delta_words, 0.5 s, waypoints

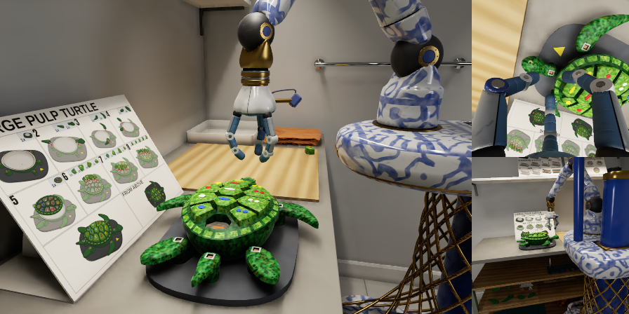R 39 200 682, -1 100 0, -37 0 -93, 40, tips 0 -27 146, 25 14 146, -25 14 147. Base. Camera 1149, 0 29 96, 100 1 0

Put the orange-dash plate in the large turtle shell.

R right 87 down 26 away 170 tipnear 1 cw 26 tipleft 2 open 6t500496501i502501500m498501500 B500500500
